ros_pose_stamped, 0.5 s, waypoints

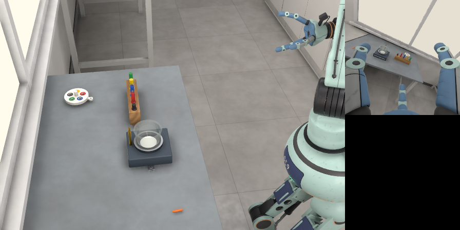R 27 -305 368, 100 -3 -7, -4 -100 -9, 142, tips 0 -82 147, 71 41 147, -71 41 147. Base. Camera 658 876 1109, -14 -74 -66, -98 19 0
pose: {position: {x: 0.0266, y: -0.3049, z: 0.3683}, orientation: {x: -0.730, y: 0.045, z: -0.682, w: 0.022}}
gripper: {position: 0.1421}
thumb: {thumb_x: 0.0000, thumb_y: -0.0818, thumb_z: 0.1467}
index: {index_x: 0.0707, index_y: 0.0408, index_z: 0.1468}
middle: {middle_x: -0.0707, middle_y: 0.0407, middle_z: 0.1468}
base: {forward: 0.0000, left: 0.0000, turn_left: 0.000}

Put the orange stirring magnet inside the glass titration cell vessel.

pose: {position: {x: 0.0392, y: -0.2940, z: 0.3601}, orientation: {x: -0.744, y: 0.061, z: -0.663, w: 0.064}}
gripper: {position: 0.1243}
thumb: {thumb_x: 0.0000, thumb_y: -0.0698, thumb_z: 0.1467}
index: {index_x: 0.0607, index_y: 0.0347, index_z: 0.1468}
middle: {middle_x: -0.0607, middle_y: 0.0347, middle_z: 0.1468}
